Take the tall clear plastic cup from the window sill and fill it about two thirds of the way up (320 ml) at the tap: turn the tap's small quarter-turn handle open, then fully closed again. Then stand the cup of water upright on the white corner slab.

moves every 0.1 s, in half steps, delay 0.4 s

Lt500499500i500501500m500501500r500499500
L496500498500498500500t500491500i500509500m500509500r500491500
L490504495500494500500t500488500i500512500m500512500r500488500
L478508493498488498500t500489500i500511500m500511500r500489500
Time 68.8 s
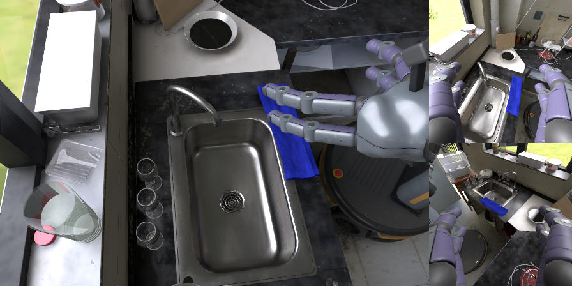C564 R620590482448556436422501563151t522413676i522587676m478587676r478413676e725635527 L543592318464551578589495545151t522588676i522412676m478412676r478588676e648626260

L467512488498482498500t500492500i500511500m500511500r500489500
L455516483498474498500t500495500i500511500m500511500r500489500
L445520478498468498500t500495500i500511500m500511500r500489500
L442520476496466498500t500494500i500511500m500511500r500489500
L440522476496466498500t500493500i500511500m500511500r500489500
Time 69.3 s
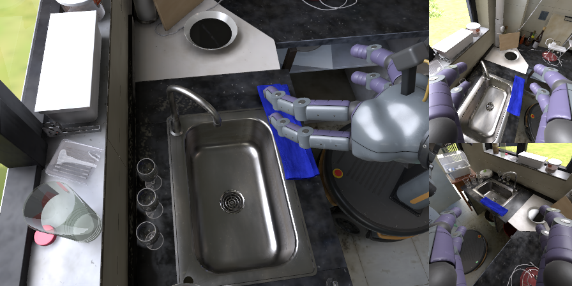C564 R620590482448556436422501563151t522413676i522587676m478587676r478413676e725635527 L539593316459552575586495550131t522575676i522425676m478425676r478575676e648626260

L439522478496466498500t500492500i500511500m500511500r500489500
L439522478498466498500t500492500i500505500m500505500r500495500
L440520476498464498500t500491500i500505500m500505500r500495500
L440520476496464498500t500491500e486482503
L439520478496466498500t500499500i500507500m500507500r500493500
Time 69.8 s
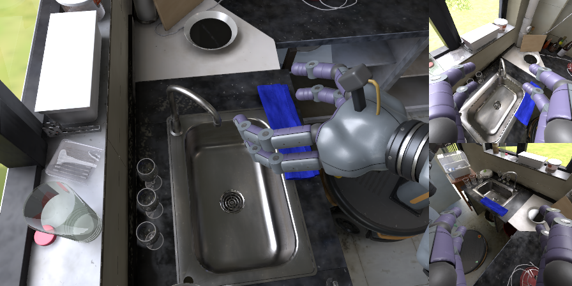C564 R620590482448556436422501563151t522413676i522587676m478587676r478413676e725635527 L523599310441555559568494573104t522565676i522442676m478442676r478558676e649623260

L437522478496466498500t500490499i500521497m500521497r500479497
L438522476496464496500t500501500i500501500m500501500r500499500
L437522478496464498500t500498500i500494500m500494500r500506500
L437522478496464498500
L437522478496464498500
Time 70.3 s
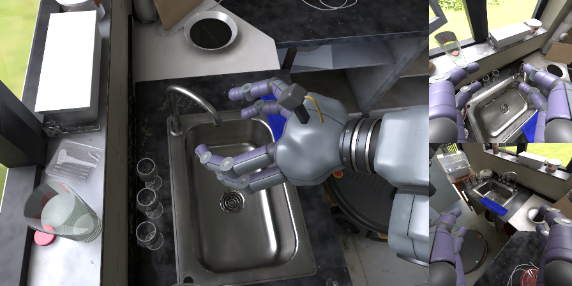C564 R620590482448556436422501563151t522413676i522587676m478587676r478413676e725634527 L506604302427558537542494591085t522555676i522451676m478451676r478549676e646617261

L437520478496464498500
L437520478496466498500
L435522478496466498500e438504526
L435522478496464498500
L439520480496466498500
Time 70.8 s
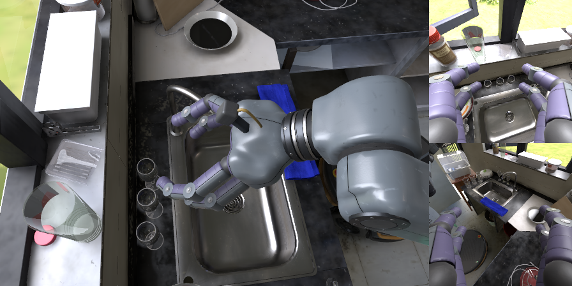C564 R620590482448556436422501563151t522413676i522587676m478587676r478413676e725634527 L488611295422562510510496599084t522552676i522449676m478449676r478551676e637610264

L447518482498472498500
L463512487498478500500
L477508490498484500500
L488504495498490500500
hold
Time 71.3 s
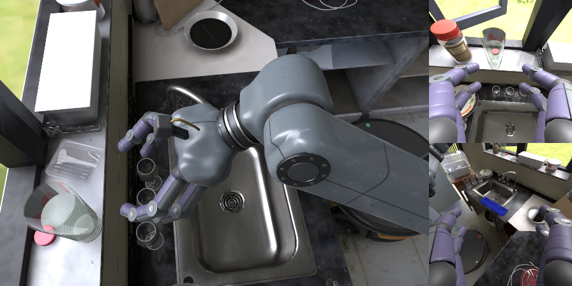C564 R620590482448556436423501563151t522413676i522587676m478587676r478413676e725635527 L472617288425564485480499598084t522552676i522449676m478449676r478551676e619611271

hold
L502500498
hold
L498500500
L490502497
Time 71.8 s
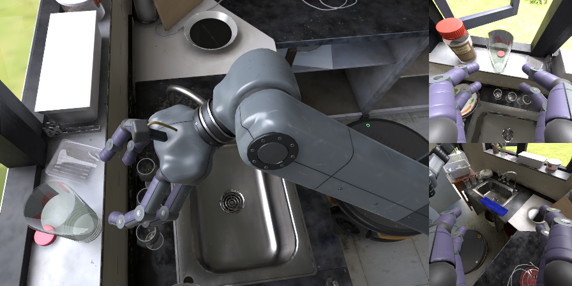C564 R620590482448556436422501563151t522413676i522587676m478587676r478413676e725635527 L467618286427564477470500595084t522552676i522449676m478449676r478551676e611614276

L478506493
L461512487
R500500500 L445518482
L435524478
L433522477
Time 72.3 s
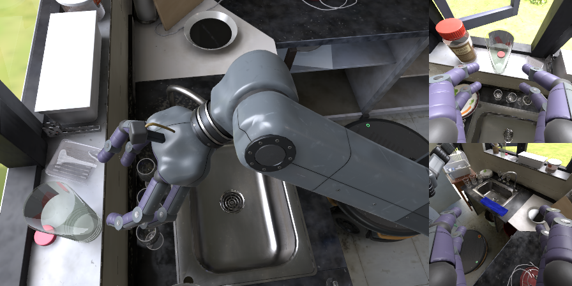C564 R620590482448556436422501563151t522413676i522587676m478587676r478413676e725635527 L466619286427564477470500595084t522552676i522449676m478449676r478551676e610615276

L435520480
L443518482
L459512485
L477506490
L490500495
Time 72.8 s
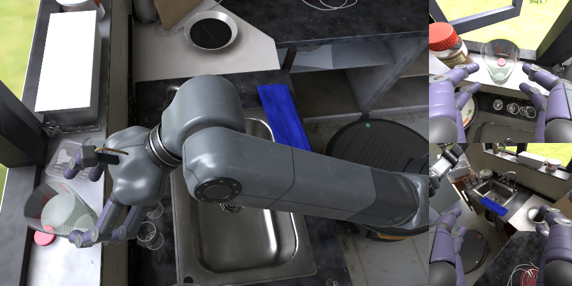C564 R620590482448556436422501563151t522413676i522587676m478587676r478413676e725635527 L450624280427565478470499596084t522552676i522449676m478449676r478551676e598621287

hold
hold
Lt500495500i500505500m500505500r500495500
Lt500488500i500512500m500512500r500488500
Lt500488500i500512500m500512500r500488500
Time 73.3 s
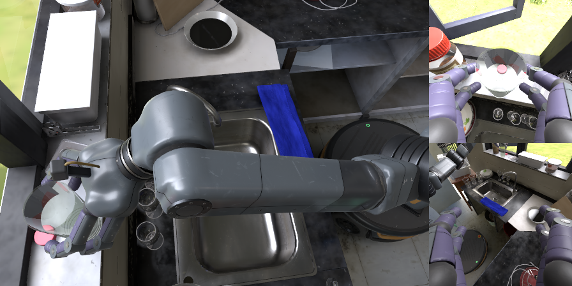C564 R620590482448556436422501563151t522413676i522587676m478587676r478413676e725635527 L442627277427565478470500596084t522552676i522449676m478449676r478551676e590621297

Lt500488500i500512500m500512500r500488500
Lt500497500i500504500m500504500r500496500
L500500500t500494499i500508499m500508499r500493499
Lt500491497i500514497m500513497r500488497
hold
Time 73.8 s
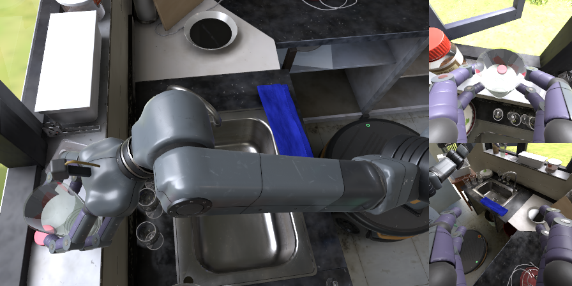C564 R620590482448556436422501563151t522413676i522587676m478587676r478413676e725635527 L442627277427564477470500595063t522541676i522459676m478459676r478541676e590621297

Lt500491498
hold
Li500511498
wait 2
L504486500
L510474503
L522466505
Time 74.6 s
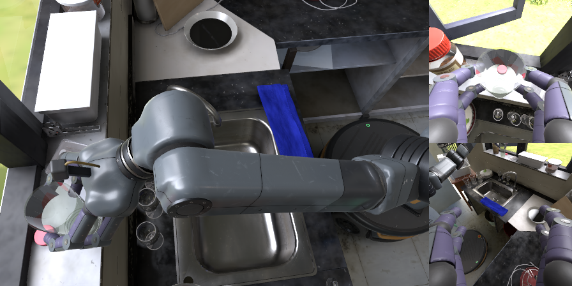C564 R620590482448556436422501563151t522413676i522587676m478587676r478413676e725635527 L442627277427564477470500595058t522539676i522462675m478462675r478538675e590621297

L537468511
L559480520
L576496527
L586512534
L589526540
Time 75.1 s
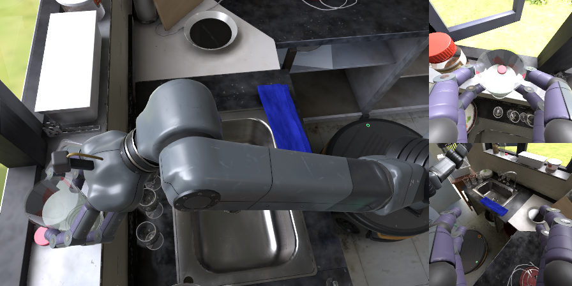C564 R620590482448556435422501563151t522413676i522587676m478587676r478413676e725635527 L445622278427564477470500595058t522539676i522462675m478462675r478538675e591621296

L583548542e588456440
L573568539502504498500
L566582537502506498500
L564588532502506496500
L562588532
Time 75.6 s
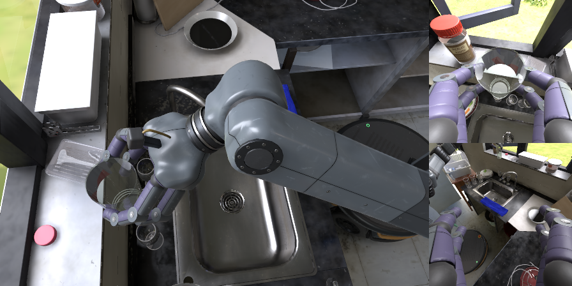C564 R620590482448556435422501563151t522413676i522587676m478587676r478413676e725635527 L466624287426563476470500595058t522539676i522462675m478462675r478538675e610614277

L562586534500504498500
L562586536500506498500e539488487
L560586534
L558584534502504498500
L558586534500504498500
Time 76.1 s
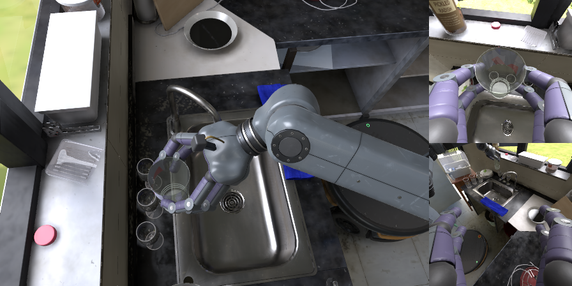C564 R620590482448556435422501563151t522413676i522587676m478587676r478413676e725635527 L484646297426564479473500596058t522539676i522462675m478462675r478538675e629605268

L552588536500504498500
L546592537e496508500
L537596539
L529596540
L521598540
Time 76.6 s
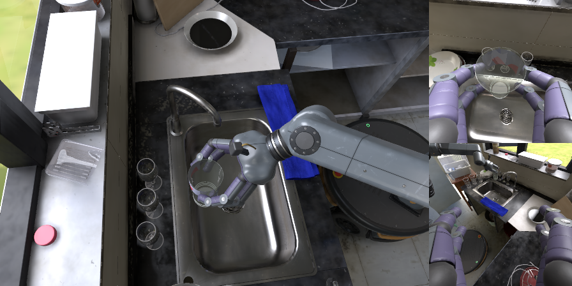C564 R620590482448556436422501563151t522413676i522587676m478587676r478413676e725634527 L500670307425564482477500597058t522539676i522462675m478462675r478538675e637601265

L513600541
L505600540500498500500
L499600540500496500500
L499598546
L496592554500496500500
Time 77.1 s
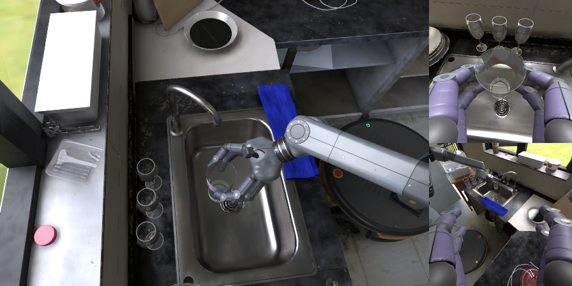C564 R620590482448556436422501563151t522413676i522587676m478587676r478413676e725635527 L508696318425564483478500597058t522539676i522462675m478462675r478538675e631605267

L495576568
L492560584500496500500
L490540586
L493528576498498500500
L495522550
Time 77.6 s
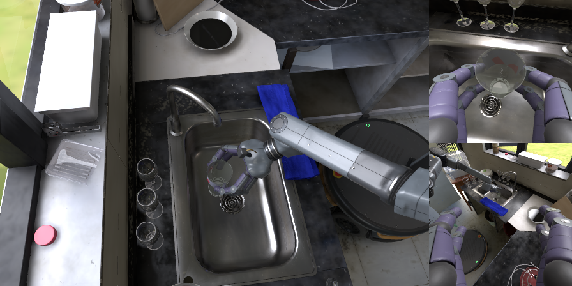C564 R620590482448556436422501563151t522413676i522587676m478587676r478413676e725635527 L508723330426564481475499597058t522539676i522462675m478462675r478538675e613617274

L498524526
L499526510
L500524502
L500514500
L502506500502500500500
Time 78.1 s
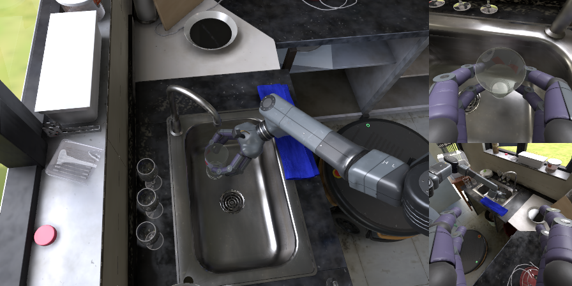C564 R620590482448556436422501563151t522413676i522587676m478587676r478413676e725635527 L505733349426564479473500596058t522539676i522462675m478462675r478538675e600630286

hold
hold
Lt500493499i500510499m500510499r500491499
Lt500497500i500504500m500504500r500496500
Lt500501500i500499500m500499500r500501500
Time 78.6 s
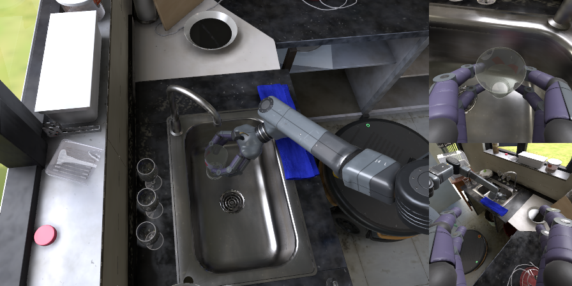C564 R620590482448556436422501563151t522413676i522587676m478587676r478413676e725635527 L505737349426564479473500596058t522539676i522462675m478462675r478538675e598633288

L500500500t500502500i500498500m500498500r500502500
Lt500503500i500497500m500497500r500503500
Lt500503500i500496500m500496500r500504500
Lt500508500i500491500m500491500r500509500
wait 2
Lr500503500
L500498500t500502500i500498500m500498500r500503500
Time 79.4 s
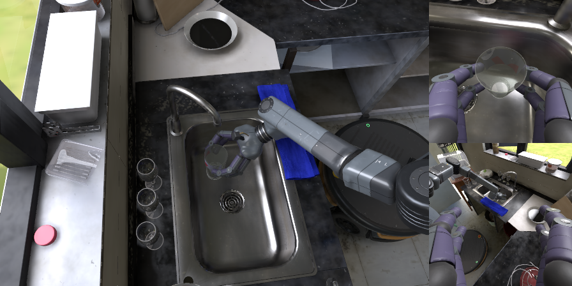C564 R620590482448556436422501563151t522413676i522587676m478587676r478413676e725635527 L506737349426564479473500596065t522542676i522458676m478458676r478541676e598633288

L502490502t500504500i500496500m500495500r500505500
L506478502t500504500
L514456503
L520436505
L521424509
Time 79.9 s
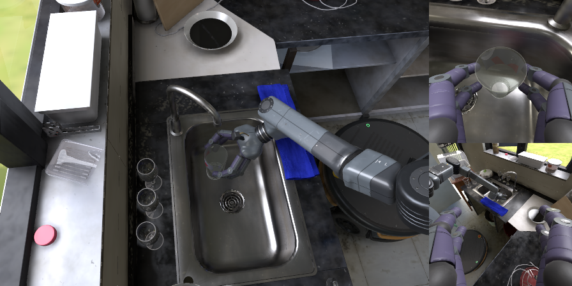C564 R620590482448556436422501563151t522413676i522587676m478587676r478413676e725635527 L506737349426564479473500596081t522550676i522450676m478450676r478550676e598633288

L521424513t500497500i500503500m500503500r500497500
L514432523t500489500i500511500m500511500r500489500
L510448531t500488500i500512500m500512500r500488500
L505460538t500488500i500512500m500512500r500488500
L501464544t500488500i500512500m500512500r500488500
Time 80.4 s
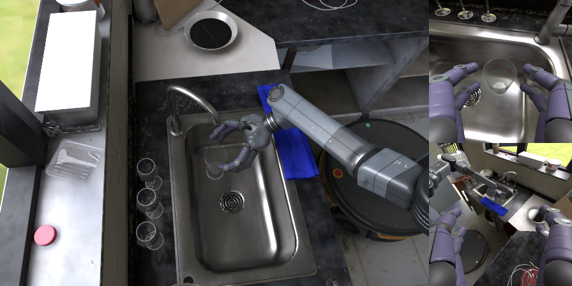C564 R620590482448556435422501563151t522413676i522587676m478587676r478413676e725635527 L510722351426564480473499596087t522553676i522447676m478446676r478553676e602627283

L499464546t500488500i500512500m500512500r500488500
L497466546t500488500i500512500m500512500r500488500
L489468545t500488500i500512500m500512500r500489500
L483476545t500489500i500512500m500511500r500489500e474510528
L477482541t500495500i500505500m500510500r500490500e474508532
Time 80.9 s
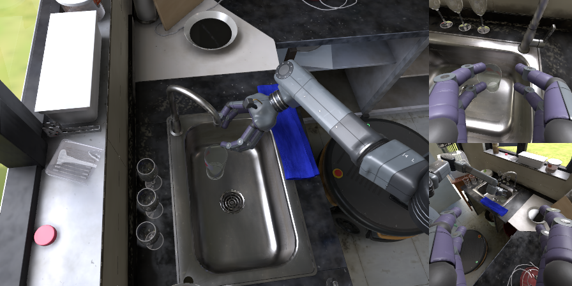C564 R620590482448556436422501563151t522413676i522587676m478587676r478413676e725635527 L512709361426564479473500596053t522535676i522463676m478463676r478537676e602626284

L474484534500500498500t500496500i500505500m500505500r500496500
L470492530i500501500m500501500
L466494528t500495498i500507498m500504498r500496498
L464500526t500499500i500501500m500501500r500499500
L464502524t500497499i500505499m500505499r500495499
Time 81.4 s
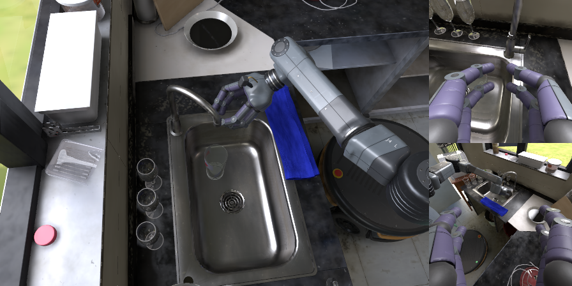C564 R620590482448556436422501563151t522413676i522587676m478587676r478413676e725634527 L508702373427565479472500596023t522520676i522478676m478479676r478521676e595629291

L464502522500500498500t500495499i500507498m500508498r500492498
L462500521t500502501i500499501m500500501r500500501
L462502523
L462502523502500500500m500495502
L469500520
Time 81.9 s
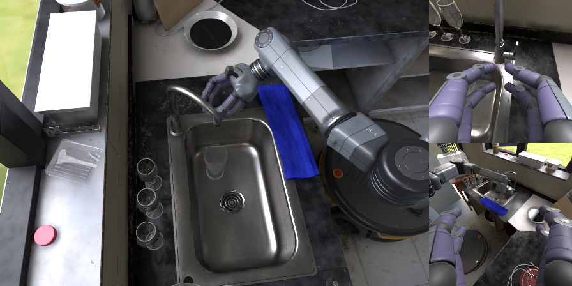C564 R620590482448556436422501563151t522413676i522587676m478587676r478413676e725634527 L498701380427566479472500596014t522516675i522483675m478483675r478517675e590633299

L475500514
L485500509500502500500
hold
hold
hold
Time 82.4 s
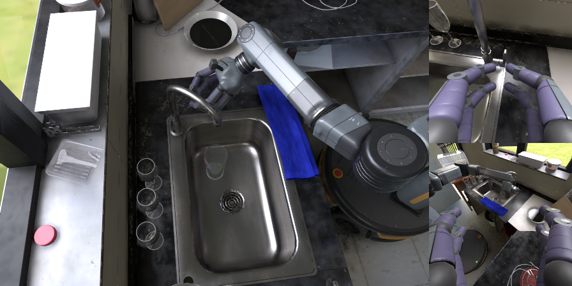C564 R620590482448556436422501563151t522413676i522587676m478587676r478413676e725634527 L488702386428567479472500596018t522519676i522482676m478482676r478518676e585636307

L494504498
L484508497
L474514496
L464518496
L460520495
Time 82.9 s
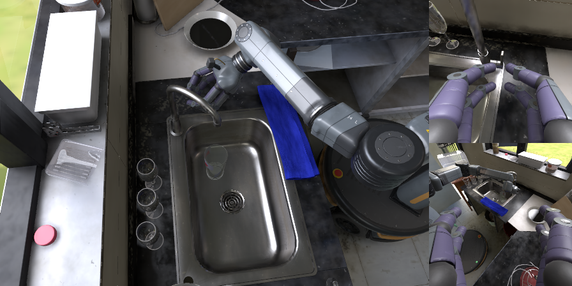C564 R620590482448556436422501563151t522413676i522587676m478587676r478413676e725634527 L487702386428567480473500596018t522519676i522482676m478482676r478518676e585636308

L462518493t500495500i500504500m500504500r500496500
L472514496t500494500i500505500m500505500r500495500
L482508497t500494500i500505500m500505500r500495500
L492504499t500494500i500506500m500505500r500495500
Lt500494500i500500499m500505500r500495500
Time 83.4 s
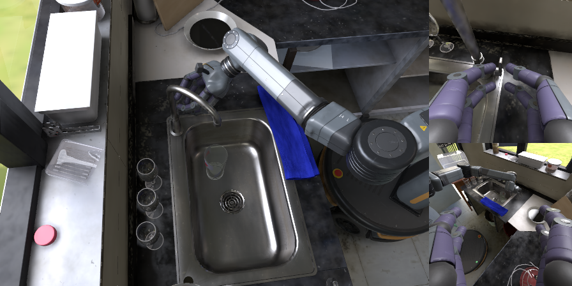C564 R620590482448556436422501563151t522413676i522587676m478587676r478413676e725634527 L478706385428567479473500596018t522518676i522482676m478482676r478518676e584638312

Lt500494500m500505500r500495500
L500500500t500499499i500500499m500506500r500495500
Lt500494497i500510497m500507497r500493497
Lt500484492i500525489m500521489r500479489
Lt500474486i500537480m500533479r500467479
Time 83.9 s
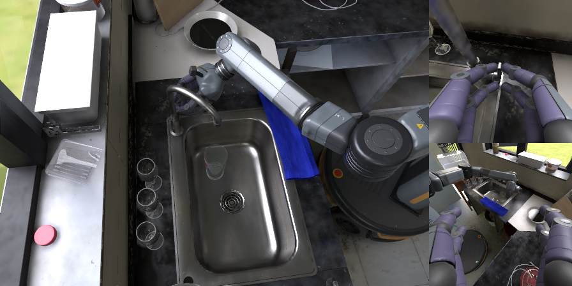C564 R620590482448556436422501563151t522413676i522587676m478587676r478413676e725634527 L475708385428567480473500596006t522510677i522485677m478489676r478510676e583639314

Lt500472484i500539477m500535477r500464477
Li500539477m500535477r500465477
hold
L502498500500498500500
L506498502500494498500
L512498505500490498500
L522502507502484496500
L531504510502476496500
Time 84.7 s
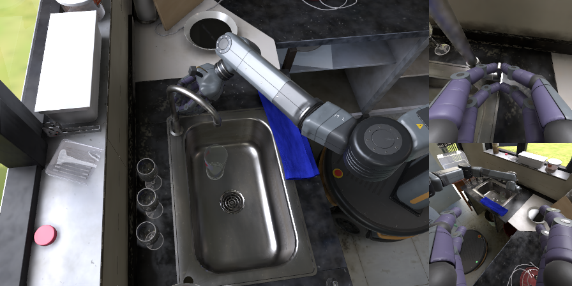C564 R620590482448556436422501563151t522413676i522587676m478587676r478413676e725634527 L475708385428567480473500596002t522507676i522487676m478494675r478506675e583639314

L535512512502472494500
L535520512503468492500
L533524512503468492500e489508545
L527528510502472494500
L518524505502478494500
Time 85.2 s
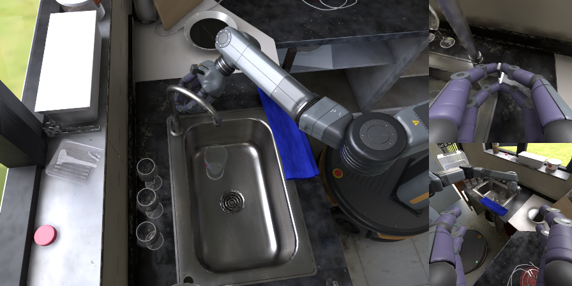C564 R620590482448556436422501563151t522413676i522587676m478587676r478413676e725634527 L478708386432569473462500593002t523507676i522486676m478494675r478506675e582640318

L514518503502484494500t500475486i500542474
L510512501
hold
L508508499500496498500
hold
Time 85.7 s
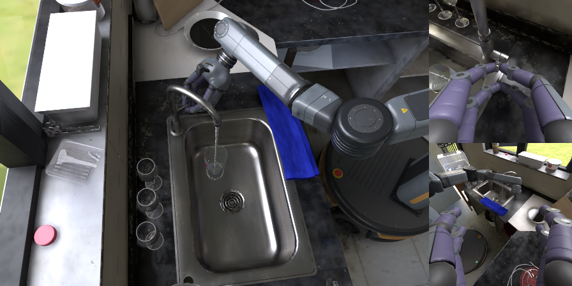C564 R620590482448556436422501563151t522413676i522587676m478587676r478413676e725635527 L484713388443572460442500581003t522506675i522484677m478494675r478506675e579642328

L508508499
Lt500476487i500543473
hold
hold
hold
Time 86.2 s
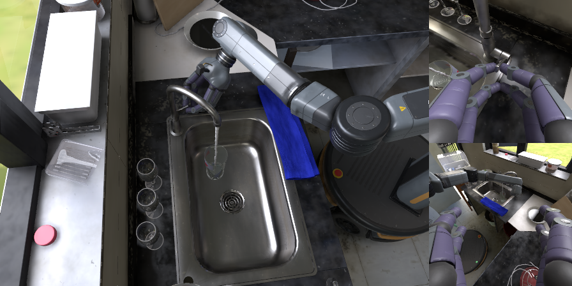C564 R620590482448556436422501563151t522413676i522587676m478587676r478413676e725635527 L484714388445572459440500580003t522506675i522484678m478494675r478506675e579643329

hold
hold
hold
hold
Lt500477488i500544472
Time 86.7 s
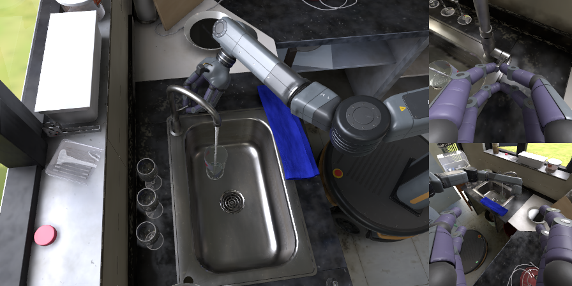C564 R620590482448556436422501563151t522413676i522587676m478587676r478413676e725635527 L484714388445572459440500580003t522506675i522484677m478494675r478506675e579643329

hold
hold
hold
hold
hold
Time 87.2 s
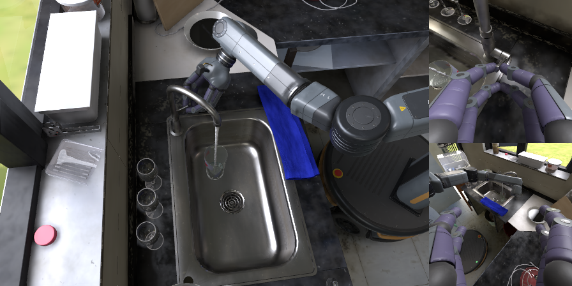C564 R620590482448556436422501563151t522413676i522587676m478587676r478413676e725635527 L484714388445572459440500580003t522506675i522484677m478494675r478506675e579643329

hold
hold
hold
hold
Lt500478489i500544471
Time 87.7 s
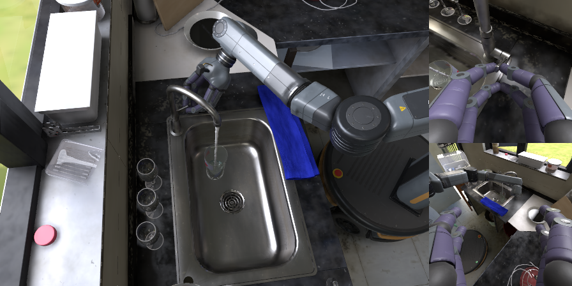C564 R620590482448556436422501563151t522413676i522587676m478587676r478413676e725635527 L484714388445572459440499580003t522506675i522484677m478494675r478506675e579643329

hold
hold
hold
hold
hold
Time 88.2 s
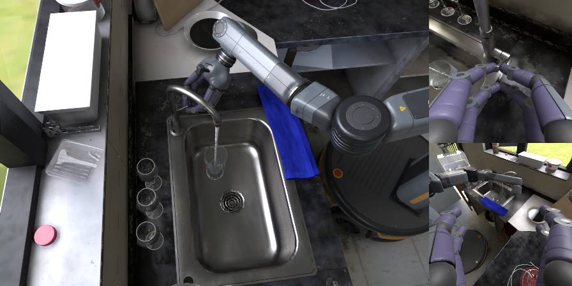C564 R620590482448556436422501563151t522413676i522587676m478587676r478413676e725635527 L484714388445572459440499580003t522506675i522484677m478494675r478506675e579643329

hold
Li500545470
hold
hold
hold
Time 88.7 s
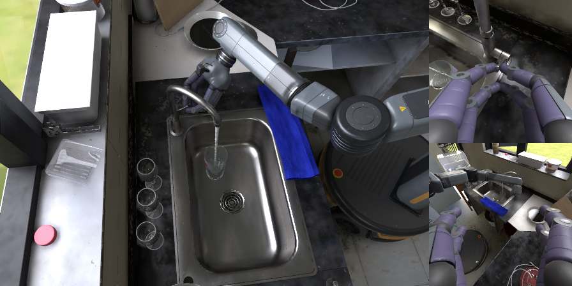C564 R620590482448556436422501563151t522413676i522587676m478587676r478413676e725635527 L484714388445572459440499580003t522506675i522484677m478494675r478506675e579643329

hold
hold
hold
hold
hold
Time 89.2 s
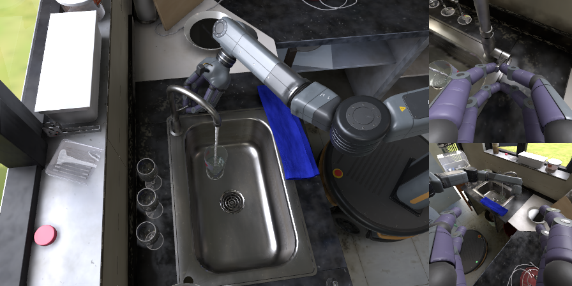C564 R620590482448556436422501563151t522413676i522587676m478587676r478413676e725635527 L484714388445572459440499580003t522506675i522484677m478494675r478506675e579643329

Lt500479490i500545469
hold
hold
L506504498500500498500
L502498496500506498500
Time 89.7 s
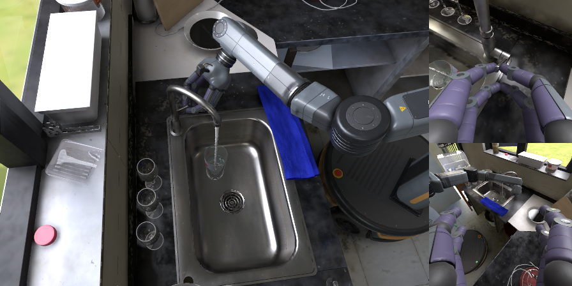C564 R620590482448556436422501563151t522413676i522587676m478587676r478413676e725635527 L484714388445572459440499580003t522506675i522484677m478494675r478506675e579643329

L495488492498516502500
L485478489498524504500
L473472486498530506500
L463474483497532508500
L457482485497530508500
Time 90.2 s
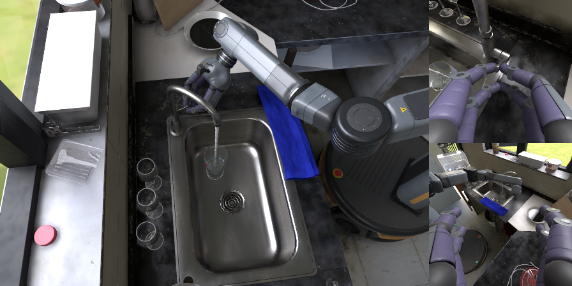C564 R620590482448556435422501563151t522413676i522587676m478587676r478413676e725635527 L484713388443572461444500583002t522506675i522485677m478494675r478506675e580642325

L457490487498524506500
L465496490498516504500
L474498494t502477488i499543471
L482500497i499542472
Li499542472
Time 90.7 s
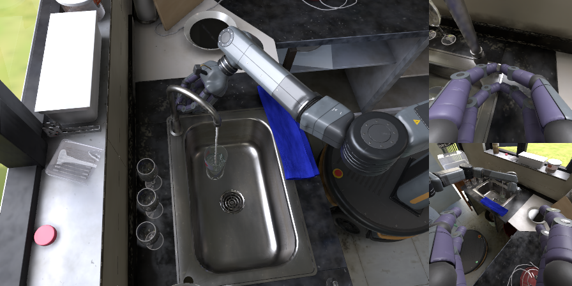C564 R620590482448556435422501563151t522413676i522587676m478587676r478413676e725635527 L477708385430568477468500595001t520507676i522487675m478494675r478506675e582639315

Li498542472
Li498542472
Lt502482491i498533480m500527484r500473484
L492498499t501494498i499512495m500510496r500490496
L500496500t500501500i500499500m500499500r500501500
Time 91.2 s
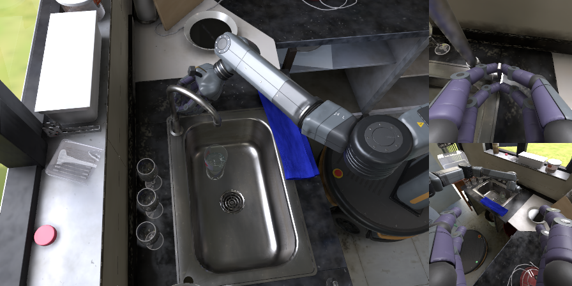C564 R620590482448556436422501563151t522413676i522587676m478587676r478413676e725635527 L475708384429567480473500596001t520508676i522487675m478494675r478506675e582639314

L510492501t500502500i500499500m500498500r500502500
L522488502t500503500i500498500m500497500r500503500
L542480505t500503499i500497499m500497499r500503499
L558474504t501513499i500488500m500488500r500512500
L564476498t501520500i500480501m500480501r500520501
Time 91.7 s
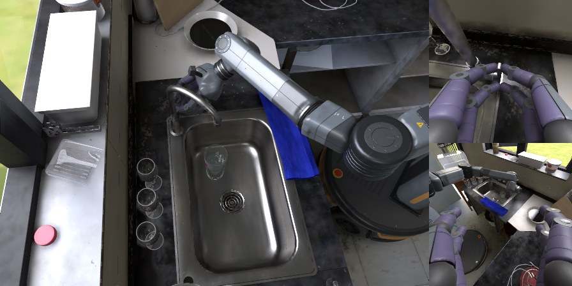C564 R620590482448556436422501563151t522413676i522587676m478587676r478413676e725635527 L475708385429567480473500596004t520509677i522486675m478492675r478507675e583638314

L563482488500498502500t501525500i500474501m500473501r500527501
L562488478t501526500i500473500m500471501r500529501
L560494470t501523500i500475500m500474500r500526500
L557498464498500502500i500486500
L555502460i500496500
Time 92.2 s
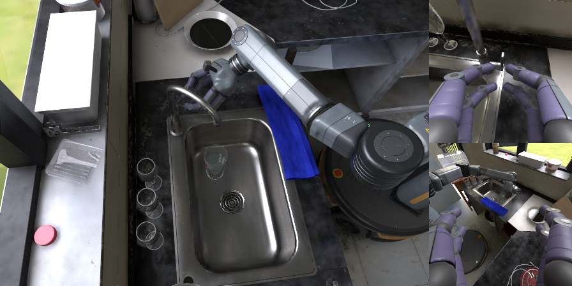C564 R620590482448556435422501563151t522413676i522587676m478587676r478413676e725635527 L487703385428567480473500596029t521522676i522474676m478481675r478519675e585636308

L549506457r500504500
L541510453500498502500
L533516450
L526520450
L517522451
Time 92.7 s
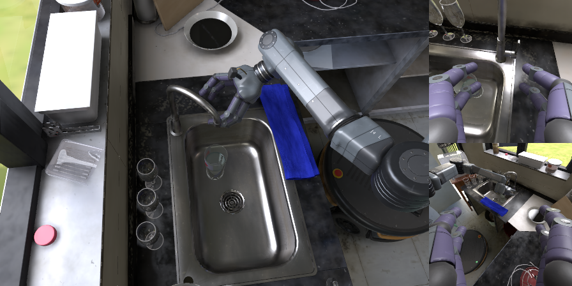C564 R620590482448556435422501563151t522413676i522587676m478587676r478413676e725635527 L503701377427565479473500596089t522553676i522445676m478448676r478552676e592632296

L514526449
L510526449
L509524451
L507520460
L506514472
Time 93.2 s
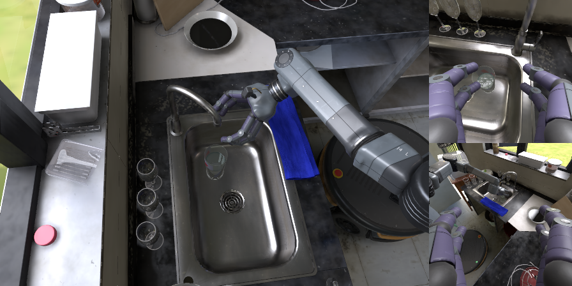C564 R620590482448556435422501563151t522413676i522587676m478587676r478413676e725635527 L511706364426564479472500596088t522553676i522446676m478447676r478553676e600627286

L503508486
hold
hold
hold
L498508500
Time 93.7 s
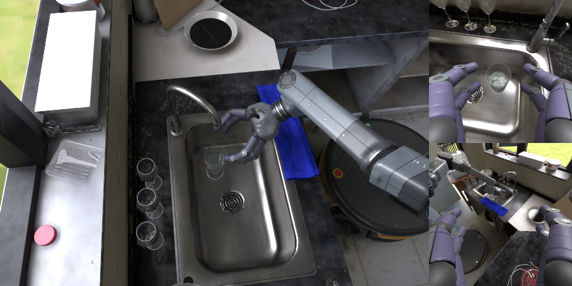C564 R620590482448556436422501563151t522413676i522587676m478587676r478413676e725635527 L514712352426564479472500596088t522553676i522446676m478447676r478553676e605623280

L494520498
L488536497
L482552495
L480564495
L480568495
